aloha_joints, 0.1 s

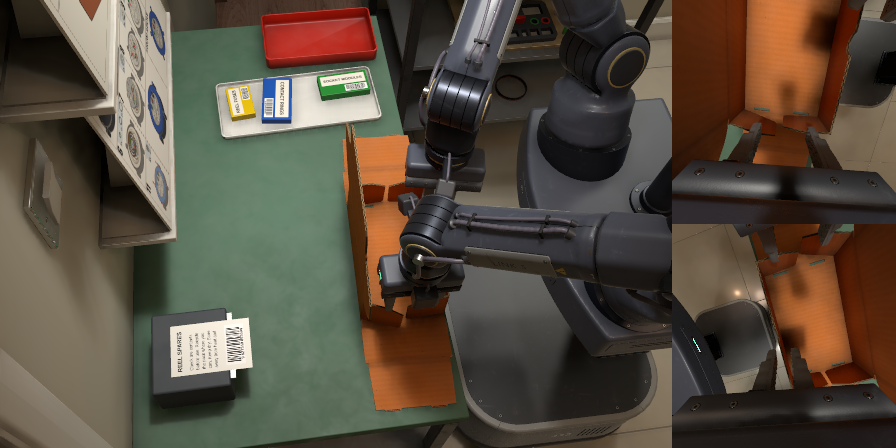R joints -13 33 29 108 -31 54 -18, 372 17 108, 2 15 -99, 98 -20 -1, 18. L joints 2 28 18 107 -32 55 -55, 430 150 77, 0 -3 -100, -100 0 0, 58. Torso joints 425. Base. Camera 620 555 1035, -8 -49 -87, -99 12 3
[0.039, 0.494, 0.310, 1.867, -0.559, 0.964, -0.967, 0.52, -0.231, 0.577, 0.500, 1.885, -0.546, 0.935, -0.319, 0.16, 0.425, 0.000, 0.000, 0.000]

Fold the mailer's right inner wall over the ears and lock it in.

[0.041, 0.508, 0.305, 1.873, -0.567, 0.946, -0.962, 0.53, -0.202, 0.509, 0.412, 1.908, -0.522, 0.963, -0.164, 0.10, 0.425, 0.000, 0.000, 0.000]
